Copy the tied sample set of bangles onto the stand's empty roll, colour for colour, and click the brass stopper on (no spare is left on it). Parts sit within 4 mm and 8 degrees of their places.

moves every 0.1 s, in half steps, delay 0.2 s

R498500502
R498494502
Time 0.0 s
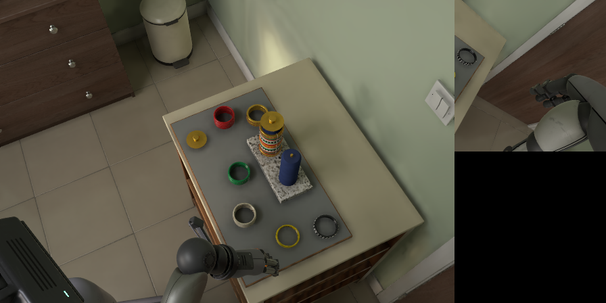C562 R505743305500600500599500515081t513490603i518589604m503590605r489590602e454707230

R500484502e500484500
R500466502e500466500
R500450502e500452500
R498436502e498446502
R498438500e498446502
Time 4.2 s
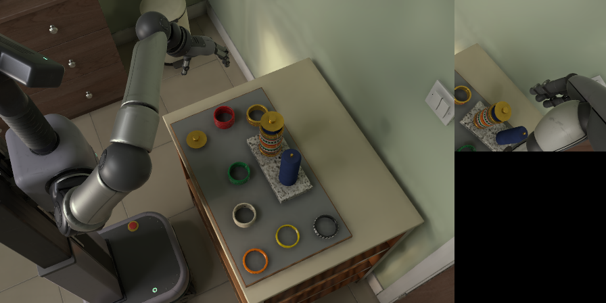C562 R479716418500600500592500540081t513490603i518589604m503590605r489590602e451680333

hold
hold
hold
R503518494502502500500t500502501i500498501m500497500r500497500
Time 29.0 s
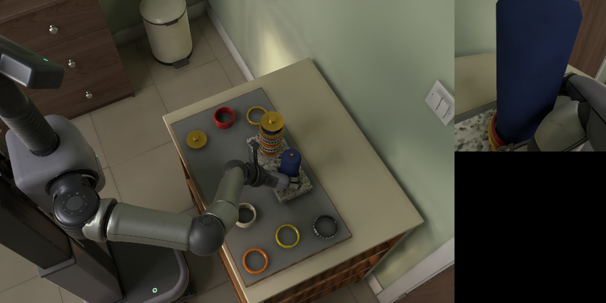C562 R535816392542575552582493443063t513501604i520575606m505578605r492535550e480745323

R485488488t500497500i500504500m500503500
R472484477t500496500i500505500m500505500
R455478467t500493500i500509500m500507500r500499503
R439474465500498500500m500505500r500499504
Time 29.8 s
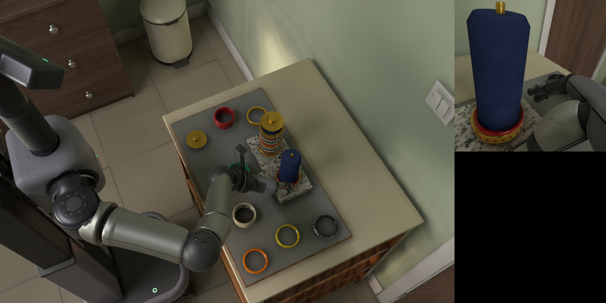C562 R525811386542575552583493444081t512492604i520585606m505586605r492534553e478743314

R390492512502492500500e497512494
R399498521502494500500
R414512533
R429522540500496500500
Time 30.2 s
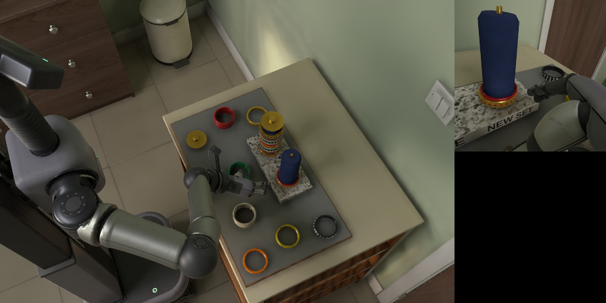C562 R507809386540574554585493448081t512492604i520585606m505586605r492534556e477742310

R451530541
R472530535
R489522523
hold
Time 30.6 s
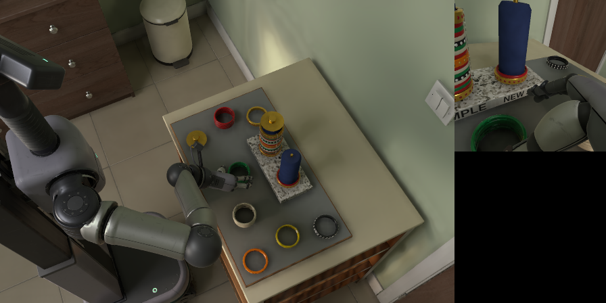C562 R496813392538574555586493449081t512492604i520585606m505586605r492534556e478747317

hold
R498500502
hold
hold
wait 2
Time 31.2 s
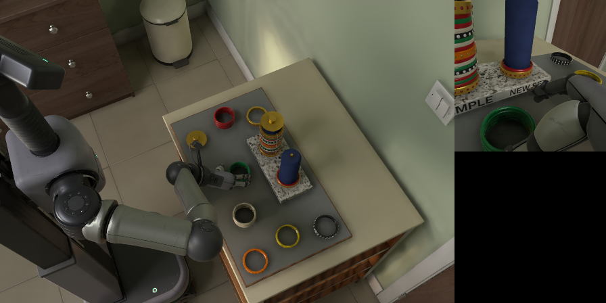C562 R495815394538574555586493449081t512492604i520585606m505586605r492534556e479749321

hold
R500500500
hold
hold
R498500502
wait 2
R503508508
R508516515
R512524521
R512524521
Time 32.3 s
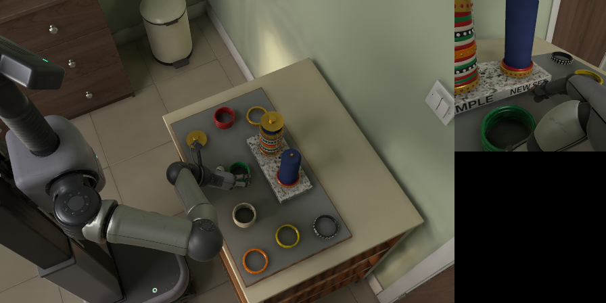C562 R495816394538574555586493449081t512492604i520585606m505586605r492534556e479749321

R506518515
hold
hold
hold
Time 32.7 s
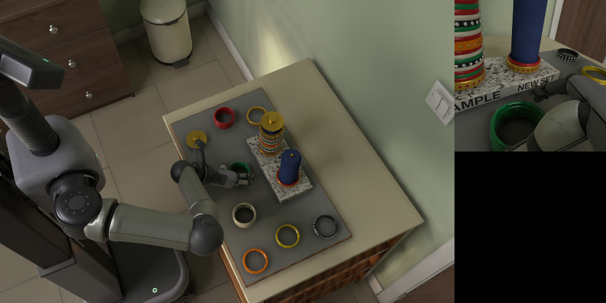C562 R497820397538574555586493449081t512492604i520585606m505586605r492534556e479752325

Rt500506501i500498500m500496500
Rt500507501i500491500m500490500
hold
Rt500504500m500495500
Rt500503500i500501499m500497500
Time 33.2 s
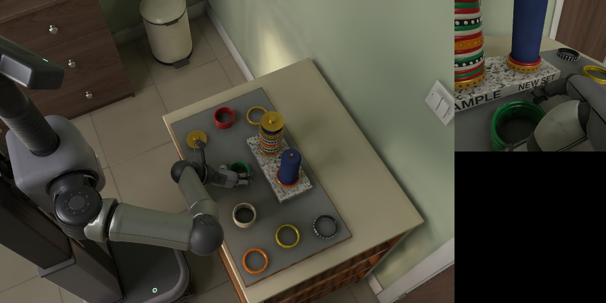C562 R497820397538574555586493449069t513497605i519579607m505580605r492534556e479752325

Rt500499500i500503500m500499500
Rt500503501i500501500m500497500r500500499
Rt500504501i500499500r500500497
R500498502
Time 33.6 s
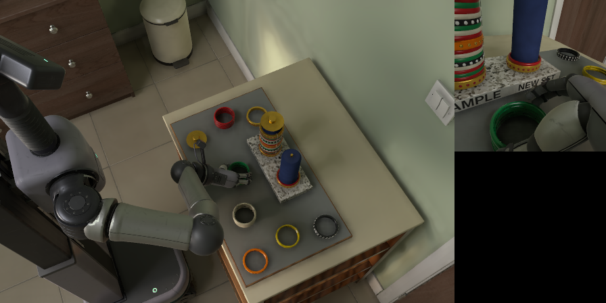C562 R497820397538574555586493449067t513498605i520578606m505578605r492534556e479752325

R500496502
R500492502r500500498
R500478502r500500498
R504458500r500500498
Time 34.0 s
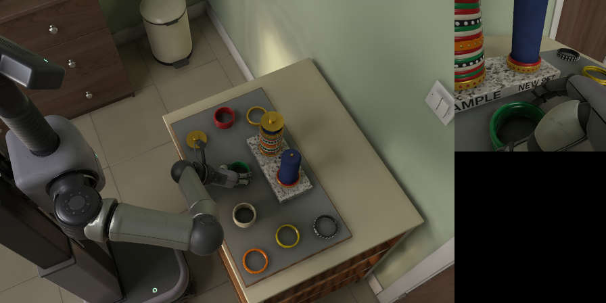C562 R498820397538574555586493449064t513500605i519576606m505577605r492534553e479752325

R516428498500502500500r500501498e501466476
R529404495
R539388494498504500500
R547382493498504500500
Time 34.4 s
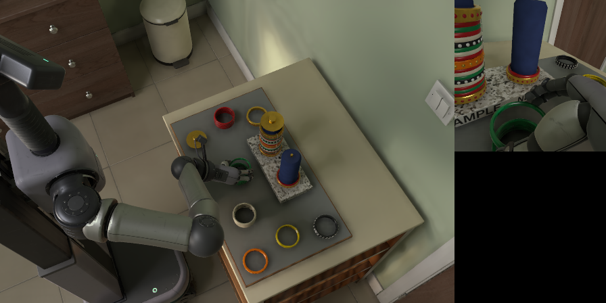C562 R499812397538574555586493449064t513500605i519576606m505577605r492534550e479748323

R555382494500506500500
R561386495500506498500
R565398493500506498500t499503500e491456475
R569412494500506498500e492466481
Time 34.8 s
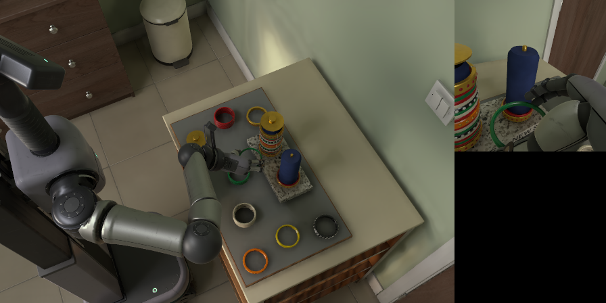C562 R508792396540574554584493447064t513500605i519576606m505577605r492535550e479738317

R571434494500504500500m500497500e493478487
R573454494500504500500t500503500i500499500
R573478492
R573494492500502500500
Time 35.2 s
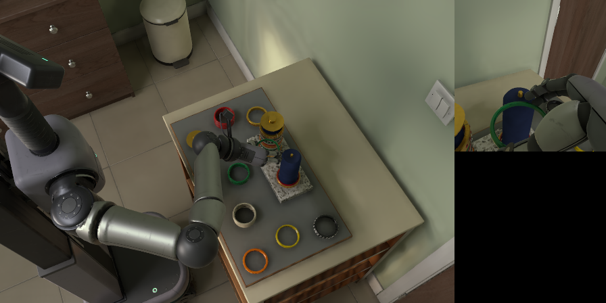C562 R520779395542574552583493444064t512500605i519576606m505577605r492535550e477731313

R565512491m500496500
R553520492t500504501i500499500
R533518496
hold
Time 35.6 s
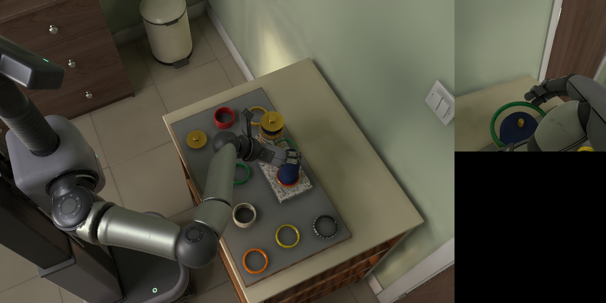C562 R532778393542574552582493443064t512500605i519576606m505577606r492535550e477730313

R502502500
R498498500500502498500
R498498500
hold
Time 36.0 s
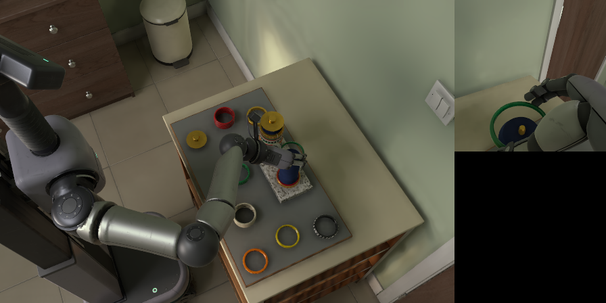C562 R535780393542574552582493443063t513500605i519575606m505577606r492535550e478731313

hold
R498510500
R498520500
R498528498
R498534500
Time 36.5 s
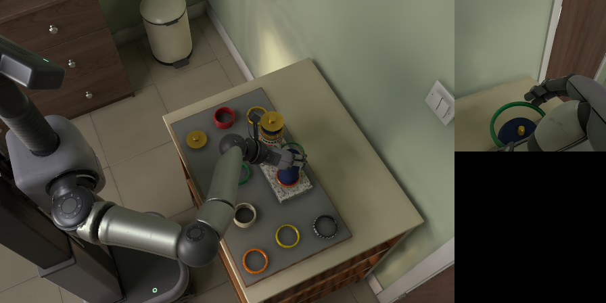C562 R535780392543574552582492443063t513500605i519575606m505577606r492535550e478731313

R498546502
R498564502
R498582502
R498594502e504546517
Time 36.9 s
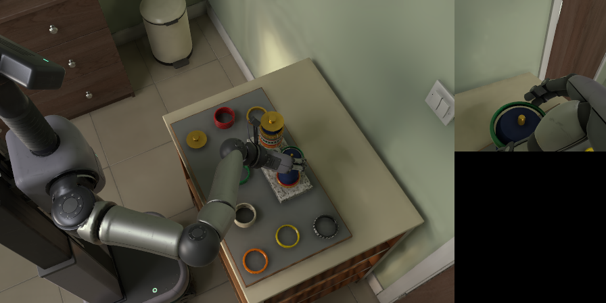C562 R536786392543574551582492443063t513500605i519575606m505577606r492535550e478734314

R498600502e504552521
R498600502e502556522
R498586502
R498568502
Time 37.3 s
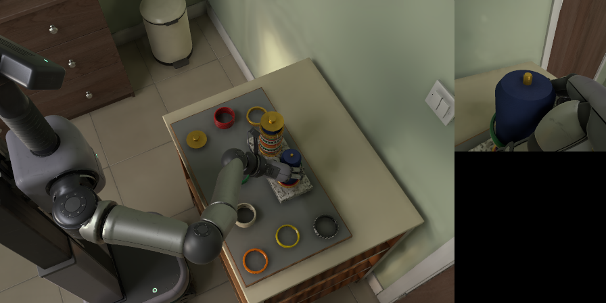C562 R536801392543574552582493443063t513500605i519575606m505577606r492535550e479741317

R496542502
hold
hold
hold
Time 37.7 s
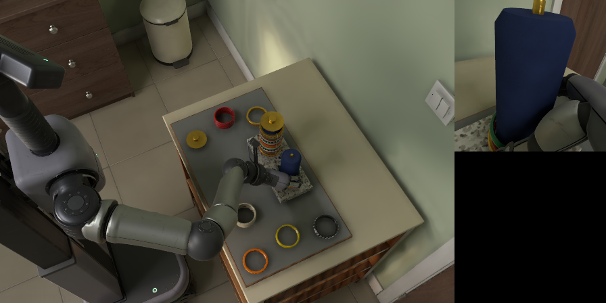C562 R536814392543574551582492443063t513500605i519575606m505577606r492535550e479747321

hold
Rt500502500m500498500
R500496500t499500500m500499500
R500494500t500498500i500502500m500502500
R496492498t500497500i500503500m500503500
R485488488t500497500i500505500m500505500
R470482477t500496499i500509500m500508500r500500501
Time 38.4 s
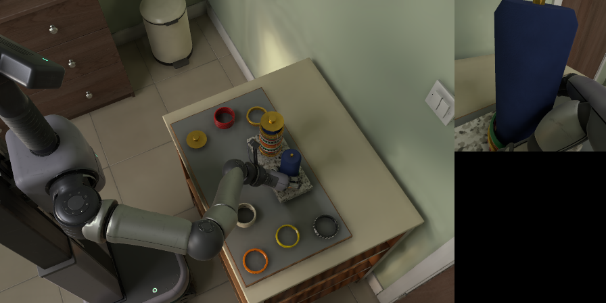C562 R536815392543574551582492443065t512498605i519575606m505577606r492535550e479748321

R447480466500496500500i500508500r500499503
R430480462500492500500r500499504
R417486473500488500500t500498500i500502500r500499504
R410492492500486500500
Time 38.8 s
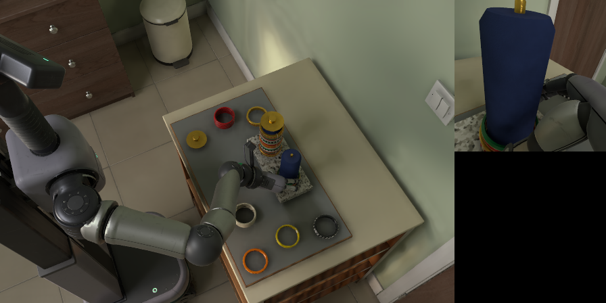C562 R532813389543574552582493443078t512495605i520585606m505585606r492535551e478746316

R409496520500482502500r500500502e494504483
R412498547500478502500e501510506
R418500571500472500500
R424500590500468500500t500499500
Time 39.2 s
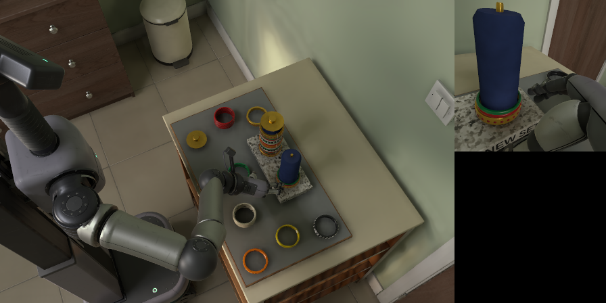C562 R517811386539574555586493449081t512493604i520586605m505586606r492534555e476745309

R430500603500466500500
R435498612500464500500
R441498616500466500500e514510576
R445498619500466500500e511508580
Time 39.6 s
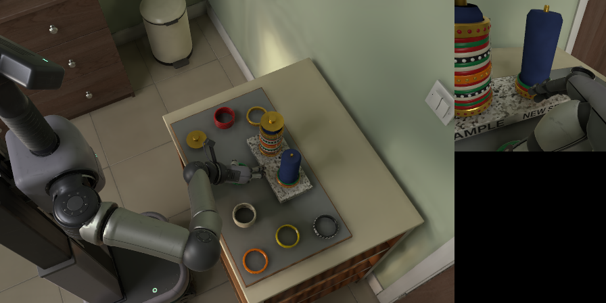C562 R504811400528574561593493465081t512492604i520586605m505586606r492534555e478746316

R449498619500468502500e507508585
R450500621500470500500e502508587
R452502621500476500500e496514594
R455506616500482500500
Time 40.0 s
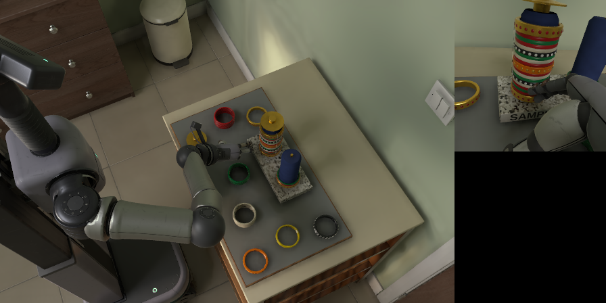C562 R494811419516574565598493484081t512492604i520586605m505586606r492534555e480748330

R465512597
R476514574
R487510543500498500500
R494506519
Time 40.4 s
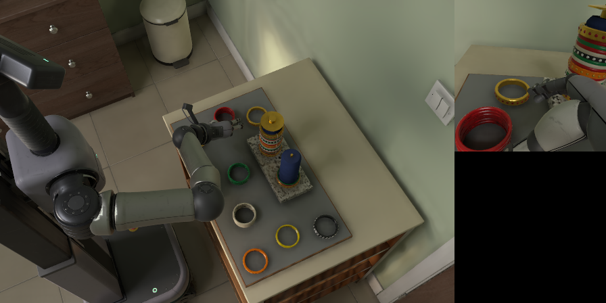C562 R487812439508575566600493496081t512492604i520586605m505586606r492534555e479750346

R497500506
hold
hold
hold
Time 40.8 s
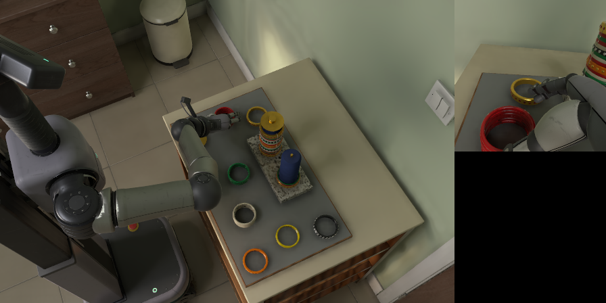C562 R485814444507575566600493497081t512492604i520586605m505586606r492534555e477752351

R499508508
R500518514
R502526520
R504526523
R502518516502500498500
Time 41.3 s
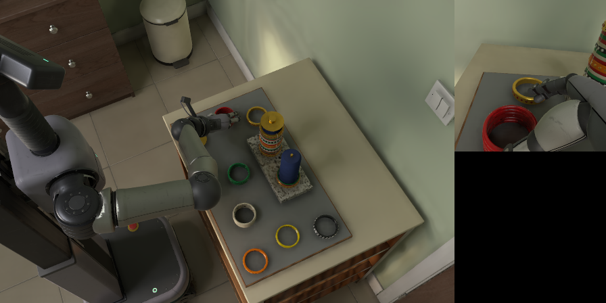C562 R485815445507575566600493497081t512492604i520586605m505586606r492534555e477752352

hold
hold
hold
hold
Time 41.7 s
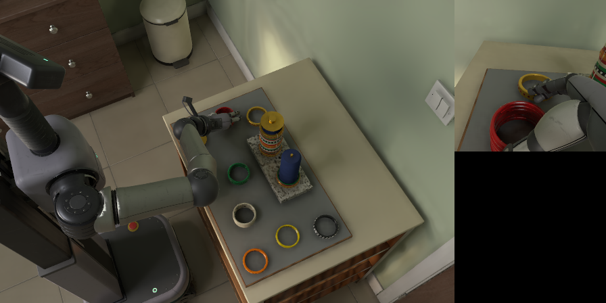C562 R486818448507574567600493497081t512492604i520586605m505586606r492534555e476755355

Rt500507500i500491500m500492499
Rt500504501i500497501m500499500
Rt500506501i500497500m500497500r500500498
Rt500504499i500497499m500495500r499500500
Rt500503500i500498500m500495500r500500501
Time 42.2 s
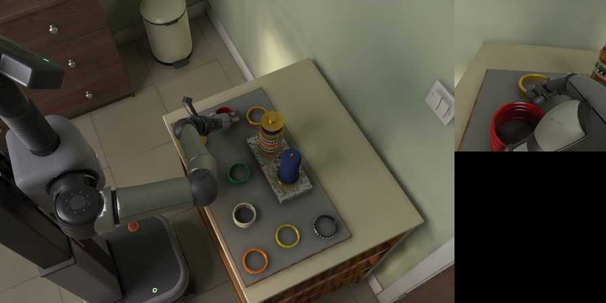C562 R486818448508574567600493497072t512497605i520581606m505582605r492534555e476755355

Rt500502500i500497500m500495500r500500501
Ri500499500m500499500
Rt500506501i500496500m500497500r500500498
hold
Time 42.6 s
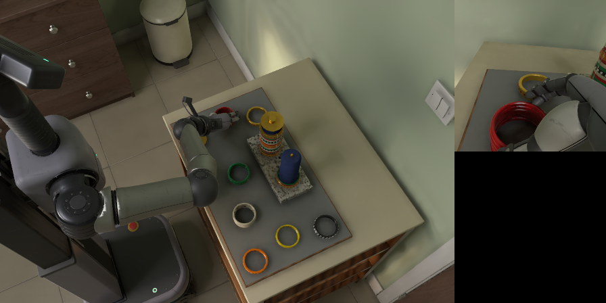C562 R486818448508574567600493497066t512500605i519578606m505578605r492534556e476755355

Rt500505500r500500497
R500486496t500503500
R501470488r500500498
R507448471500502500500t500503500m500496500r500500498
R516432445500506500500r500500498e523458440
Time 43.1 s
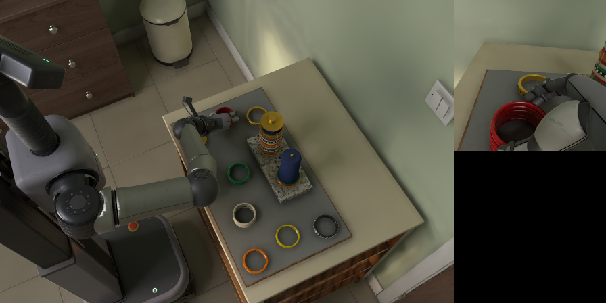C562 R486817448508574567600493497063t513502605i519576606m505578605r492534553e476755355

R523424422500512500500e523456424
R529422403500518500500
R532424393498524500500t500504500i500499500r500501499
R534428389498526500500
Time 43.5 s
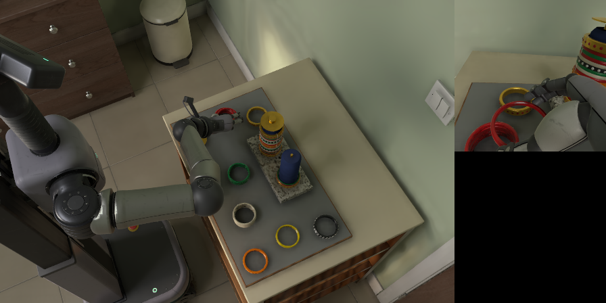C562 R489806439510574567599493492063t513501605i519576606m505578605r492534551e479748347

R538430390500530500500
R544430392500532500500e496464405
R552432397500532500500
R561434404498532500500
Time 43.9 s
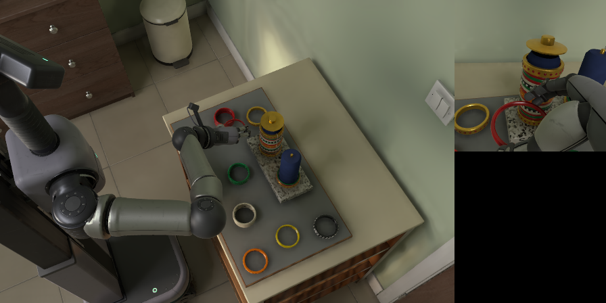C562 R496794420521574564597493477062t513502605i519575606m505578605r492535550e481740331

R570438417498530500500
R574442432500528502500
R583450445500526500500
R592456454500524500500t499505500i500499500m500495500
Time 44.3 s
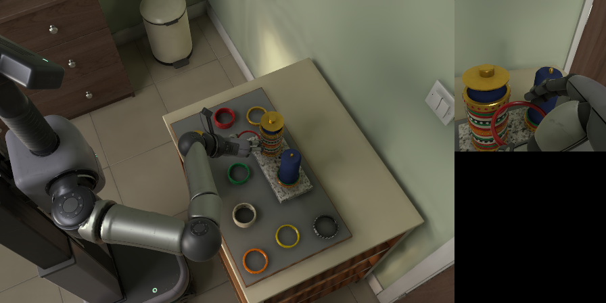C562 R507784404531574559591493460062t513502605i519575606m505578605r492535550e479734317

R597470460500522500500
R594488468500518500500e498502496
R585504475500514500500e502512502
R570518482498510500500
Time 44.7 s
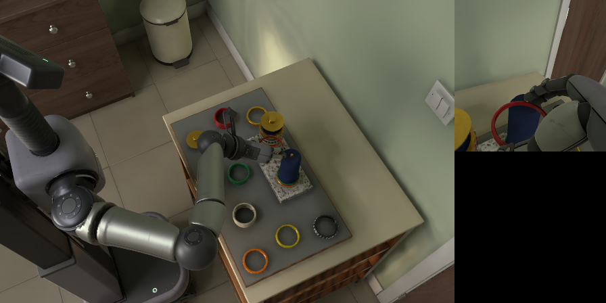C562 R523777395539574554585494448062t512502604i519574606m505578605r492535550e477730312

R551520490
hold
hold
hold
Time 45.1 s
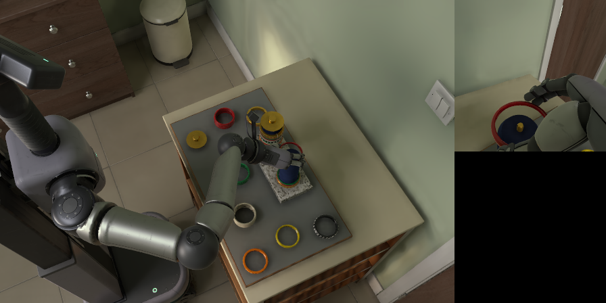C562 R535780392542575552582494443062t512502604i519574606m505578605r492535550e477732312

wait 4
R498498504
hold
hold
hold
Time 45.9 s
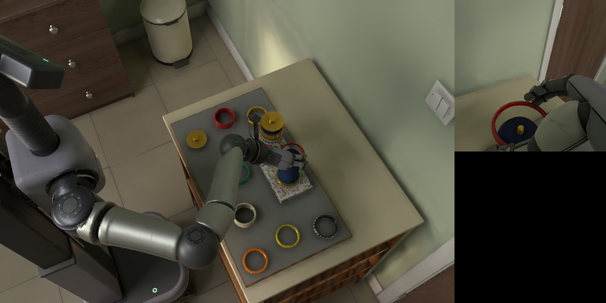C562 R535780392542575552582493443062t512502604i519574606m505578605r492535550e477732313

hold
R498508500
R496518500
R496526500
R498532502
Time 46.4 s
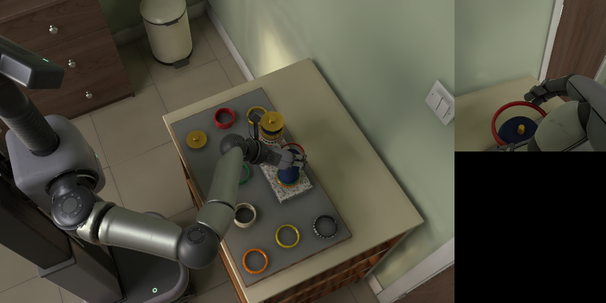C562 R535781392542575552582493443062t512502604i519574606m505578605r492535550e478733313

R498546502
R498560502
R498578502
R498588502
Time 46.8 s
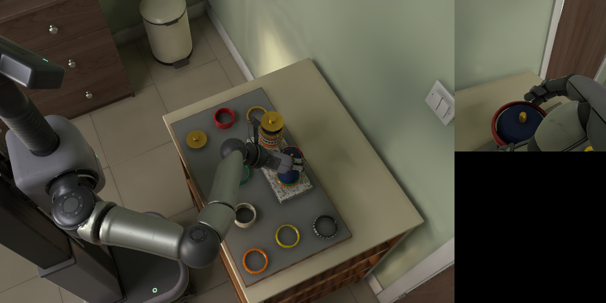C562 R535787392542575551582493443062t512502604i519574606m505578605r492535550e478735314

R498596502
R498596500e502552520
R496584502
R496564502
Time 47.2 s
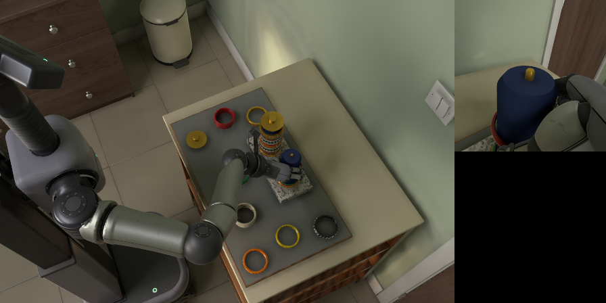C562 R535802392542575551582493443062t512502604i519574606m505578605r492535550e479741317

R498538502
hold
R498504500
hold
